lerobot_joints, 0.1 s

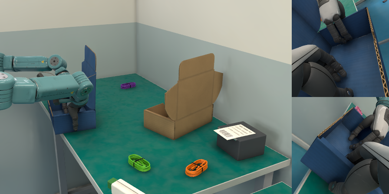R joints 89 -15 -87 20 114 -66 -70, 585 98 822, 0 -2 -100, -8 100 -2, 10, tips 16 33 124, 21 58 123, 4 59 122. L joints 64 48 -52 79 -84 64 143, 571 244 819, -9 -14 -99, -57 82 -6, 26, tips 15 -27 125, 21 -67 126, 4 -68 125. Torso joints 226. Base. Camera 536 -1090 1374, 25 90 -35, 96 -27 0
{"right_j1.pos": 89.4, "right_j2.pos": -14.8, "right_j3.pos": -86.9, "right_j4.pos": 19.7, "right_j5.pos": 114.4, "right_j6.pos": -65.6, "right_j7.pos": -69.7, "right_grip.pos": 10, "right_thumb_x.pos": 16.2, "right_thumb_y.pos": 33.3, "right_thumb_z.pos": 123.6, "right_index_x.pos": 20.8, "right_index_y.pos": 58.0, "right_index_z.pos": 123.4, "right_middle_x.pos": 3.7, "right_middle_y.pos": 58.6, "right_middle_z.pos": 122.2, "left_j1.pos": 63.7, "left_j2.pos": 47.6, "left_j3.pos": -52.4, "left_j4.pos": 78.5, "left_j5.pos": -84.3, "left_j6.pos": 63.6, "left_j7.pos": 142.7, "left_grip.pos": 27, "left_thumb_x.pos": 15.0, "left_thumb_y.pos": -26.9, "left_thumb_z.pos": 124.6, "left_index_x.pos": 21.1, "left_index_y.pos": -67.4, "left_index_z.pos": 125.5, "left_middle_x.pos": 3.6, "left_middle_y.pos": -67.7, "left_middle_z.pos": 125.1, "t1.pos": 226.1, "forward.pos": 0.0, "left.pos": 0.0, "turn_left.pos": 0.0}

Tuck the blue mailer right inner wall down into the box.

{"right_j1.pos": 89.5, "right_j2.pos": -16.4, "right_j3.pos": -86.5, "right_j4.pos": 16.6, "right_j5.pos": 114.7, "right_j6.pos": -66.3, "right_j7.pos": -71.4, "right_grip.pos": 19, "right_thumb_x.pos": 16.2, "right_thumb_y.pos": 27.3, "right_thumb_z.pos": 123.6, "right_index_x.pos": 20.8, "right_index_y.pos": 65.0, "right_index_z.pos": 124.4, "right_middle_x.pos": 3.7, "right_middle_y.pos": 65.6, "right_middle_z.pos": 123.2, "left_j1.pos": 62.3, "left_j2.pos": 47.1, "left_j3.pos": -52.4, "left_j4.pos": 77.9, "left_j5.pos": -83.7, "left_j6.pos": 62.6, "left_j7.pos": 141.6, "left_grip.pos": 27, "left_thumb_x.pos": 21.7, "left_thumb_y.pos": -26.5, "left_thumb_z.pos": 125.3, "left_index_x.pos": 21.1, "left_index_y.pos": -67.5, "left_index_z.pos": 125.5, "left_middle_x.pos": 3.6, "left_middle_y.pos": -67.7, "left_middle_z.pos": 125.1, "t1.pos": 225.4, "forward.pos": 0.0, "left.pos": 0.0, "turn_left.pos": 0.0}
